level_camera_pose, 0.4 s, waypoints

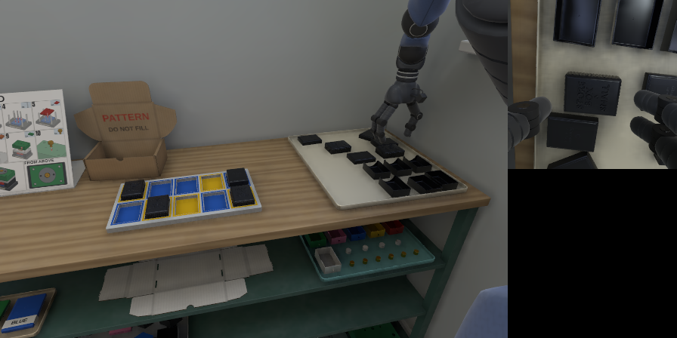R 462 413 949, 0 100 1, -97 0 -25, 84, tips 0 -54 176, 15 52 177, -15 52 177. Base. Camera 498, -1 49 87, 100 2 0
R615603487500600501403500475084t500500500i500500500m500500500 B500500500

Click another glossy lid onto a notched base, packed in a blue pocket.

R588607481500600500402500478085
